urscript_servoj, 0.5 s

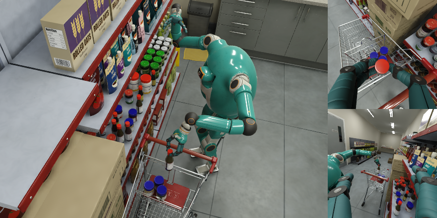R joints 41 51 43 123 -57 85 -103, 300 -242 1329, 31 95 -7, 94 -29 20, 126, tips 0 -75 146, 12 74 147, -12 74 147. L joints 47 90 -33 103 -111 72 -38, 518 491 1031, 51 21 -83, 38 -93 0, 20, tips 0 19 144, 12 -18 146, -12 -18 146. Torso joints 485. Base. Camera 832 1385 2412, -19 -65 -74, -97 25 3
servoj([0.7227, 0.8987, 0.7472, 2.1548, -0.9966, 1.4799, -1.7990]) # right
rq_move(0) # right
set_thumb([0.000, -0.075, 0.146]) # right
set_index([0.012, 0.074, 0.147]) # right
set_middle([-0.012, 0.074, 0.147]) # right
servoj([0.8178, 1.5775, -0.5752, 1.8056, -1.9409, 1.2494, -0.6617]) # left
rq_move(215) # left
set_thumb([0.000, 0.019, 0.144]) # left
set_index([0.012, -0.018, 0.146]) # left
set_middle([-0.012, -0.018, 0.146]) # left
set_torso([0.485])
set_base([0.000, 0.000, 0.0000])

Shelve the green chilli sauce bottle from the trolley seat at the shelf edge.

servoj([0.7217, 0.8983, 0.7478, 2.1548, -0.9965, 1.4805, -1.7994]) # right
servoj([1.0267, 1.4667, -0.5442, 1.8832, -1.8160, 1.3879, -0.8760]) # left
rq_move(244) # left
set_thumb([0.000, 0.006, 0.139]) # left
set_index([0.012, -0.008, 0.142]) # left
set_middle([-0.012, -0.008, 0.142]) # left
